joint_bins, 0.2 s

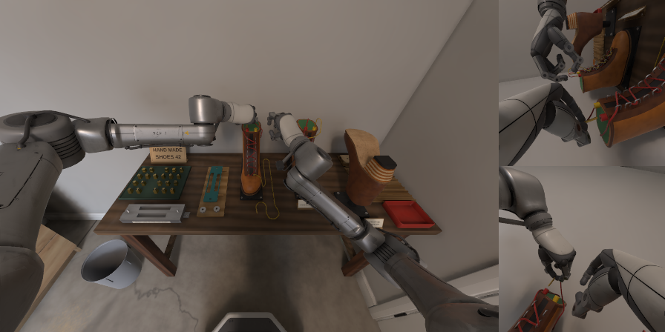R joints 31 29 -34 116 -18 -39 55, 699 -77 304, 80 35 -49, 46 18 87, 6, tips 17 35 122, 19 67 124, 6 47 80, -11 44 71. L joints 81 50 -83 102 26 -22 1, 772 9 300, 86 -10 -50, 8 99 -6, 0, tips 18 -43 123, 19 -58 124, 7 -49 68, -11 -47 60. Torso joints 671. Base. Head 0 42. Camera 140 0 617, 74 0 -67, 0 -100 0

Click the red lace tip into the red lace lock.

128 128 128 127 128 128 128 14 128 128 128 128 128 128 128 128 128 128 128 128 128 129 128 129 128 128 128 0 128 128 128 128 128 128 128 128 128 128 128 128 128 128 128 128 128 128
